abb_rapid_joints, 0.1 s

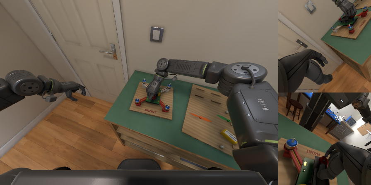R joints 92 27 -109 76 133 -78 -103, 484 -86 93, 0 0 -100, -78 63 0, 13, tips 14 21 90, 15 57 92, 6 37 62, -8 33 56, -18 32 50. L joints 121 92 -122 126 85 -53 7, 429 317 172, 0 0 -100, -87 50 0, 32, tips 13 -17 104, 20 -62 105, 5 -62 105, -8 -34 55, -18 -32 50. Torso joints 756. Base. Head 0 50. Camera 131 2 562, 64 0 -77, 0 -100 0
T_ROB_R: MoveAbsJ [91.6,27.4,-108.7,76.4,133.5,-77.9,-102.8], vmax, fine, tool0;
T_ROB_R: g_MoveTo 13.4;
T_ROB_R: Set_thumb [14.3,21.0,90.4];
T_ROB_R: Set_index [14.6,57.1,91.7];
T_ROB_R: Set_middle [5.6,36.8,62.0];
T_ROB_R: Set_ring [-8.1,33.5,55.6];
T_ROB_R: Set_little [-17.5,32.3,50.1];
T_ROB_L: MoveAbsJ [120.9,91.5,-121.7,126.3,84.7,-52.8,6.5], vmax, fine, tool0;
T_ROB_L: g_MoveTo 32.4;
T_ROB_L: Set_thumb [12.8,-16.7,104.1];
T_ROB_L: Set_index [20.3,-61.5,105.2];
T_ROB_L: Set_middle [4.9,-61.8,104.9];
T_ROB_L: Set_ring [-8.5,-33.7,55.5];
T_ROB_L: Set_little [-18.1,-32.5,50.0];
Set_torso [755.9];
Set_base [0.0,0.0,0.0];
Set_head [0.1,49.9];

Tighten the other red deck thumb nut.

T_ROB_R: MoveAbsJ [91.6,27.6,-108.7,76.7,133.5,-77.3,-102.0], vmax, fine, tool0;
T_ROB_R: g_MoveTo 9.6;
T_ROB_R: Set_thumb [14.4,23.0,90.4];
T_ROB_R: Set_index [14.6,52.3,91.8];
T_ROB_R: Set_middle [5.6,36.8,62.1];
T_ROB_R: Set_little [-17.3,32.3,50.2];
T_ROB_L: Set_thumb [12.9,-16.5,104.2];
T_ROB_L: Set_index [20.3,-61.1,105.1];
T_ROB_L: Set_ring [-8.5,-33.8,55.6];
T_ROB_L: Set_little [-18.0,-32.3,49.4];
Set_base [-0.1,0.0,0.0];
